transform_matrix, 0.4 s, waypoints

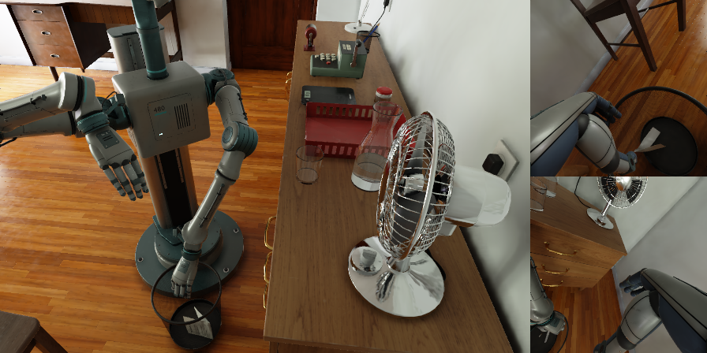R 418 -209 896, 0 0 -100, 97 25 0, 93, tips 15 -10 122, 21 103 119, 4 105 123, -13 105 119, -28 102 98. L 405 -140 369, -9 15 -99, -48 86 17, 61, tips 15 -9 122, 21 -86 123, 4 -86 123, -13 -86 119, -27 -87 105. Camera 1097 -268 1429, -63 41 -65, 54 84 1
right matrix: -0.246 0.969 -0.004 0.418 0.969 0.246 0.001 -0.209 0.002 -0.004 -1.000 0.896; gripper: 0.093; thumb: 0.015 -0.010 0.122; index: 0.021 0.103 0.119; middle: 0.004 0.105 0.123; ring: -0.013 0.105 0.119; little: -0.028 0.102 0.098
left matrix: -0.875 -0.477 -0.085 0.405 -0.485 0.862 0.148 -0.140 0.003 0.170 -0.985 0.369; gripper: 0.061; thumb: 0.015 -0.009 0.122; index: 0.021 -0.086 0.123; middle: 0.004 -0.086 0.123; ring: -0.013 -0.086 0.119; little: -0.027 -0.087 0.105

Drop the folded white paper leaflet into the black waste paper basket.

right matrix: -0.246 0.969 -0.005 0.418 0.969 0.246 0.001 -0.209 0.002 -0.004 -1.000 0.801
left matrix: -0.875 -0.477 -0.085 0.404 -0.484 0.862 0.148 -0.140 0.003 0.170 -0.985 0.274; thumb: 0.015 -0.010 0.122; index: 0.022 -0.085 0.123; little: -0.027 -0.086 0.105
